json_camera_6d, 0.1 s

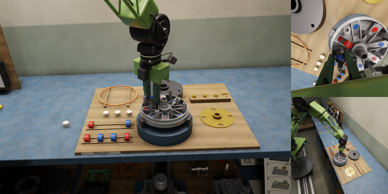R 22 12 838, 4 86 51, 71 34 -62, 30. Base. Camera 538, -4 -86 -51
{"arm": {"position": [0.022, 0.012, 0.838], "rotation": [0.705, -0.387, 0.594, 0.708, 0.338, -0.620], "gripper": 0.030}, "base": [0.000, 0.000, 0.000]}

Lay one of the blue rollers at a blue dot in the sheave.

{"arm": {"position": [0.022, 0.011, 0.837], "rotation": [0.705, -0.387, 0.595, 0.708, 0.338, -0.620], "gripper": 0.040}, "base": [0.000, 0.000, 0.000]}
